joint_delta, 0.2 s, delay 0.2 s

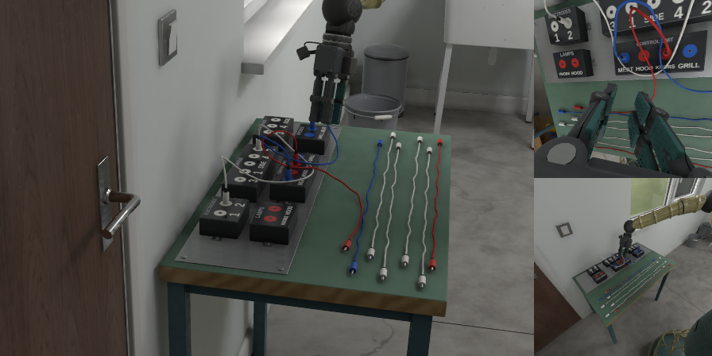R joints 133 34 41 96 -45 -55 65, 810 -164 191, 11 27 -96, -49 -82 -29, 28. Torso joints 512. Camera 845 1581 802, 5 -91 -40, -100 -6 2

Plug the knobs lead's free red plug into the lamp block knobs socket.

R452511554497649539612500
